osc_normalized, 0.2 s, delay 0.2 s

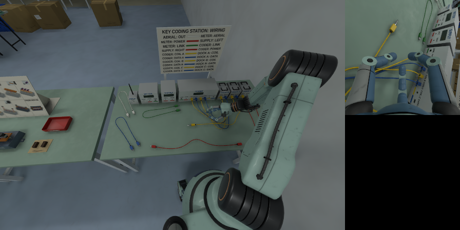R 439 -152 96, 30 68 -67, 93 -5 37, 30, tips 0 -23 146, 20 11 146, -20 11 147. Base. Head -11 56. Camera 39 196 767, 54 -11 -83, -19 -98 0

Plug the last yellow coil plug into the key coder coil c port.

[-0.077, 0.244, -0.131, -0.002, 0.011, 0.205, 0.58, 0.000, 0.000, 0.000, 0.000, 0.000, 0.000, 0.000, 0.000, 0.000, 0.000, 0.000, 0.000, 0.000, 0.000]
